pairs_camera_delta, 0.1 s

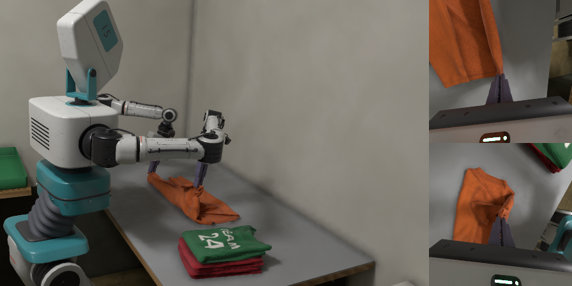R -64 158 1696, -23 97 10, -71 -9 -70, 3. L -278 121 1962, -33 94 11, -78 -20 -59, 3. Base. Camera 725, 8 -96 -27

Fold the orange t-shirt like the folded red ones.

R: position x=+14 y=+4 z=+11 rotation rx=-0.9 ry=-2.8 rz=+0.4 grip=-1 | L: position x=+8 y=+2 z=+5 rotation rx=-0.9 ry=-0.8 rz=+2.6 grip=-3 | base forward=+0 left=+0 turn_left=+0.0
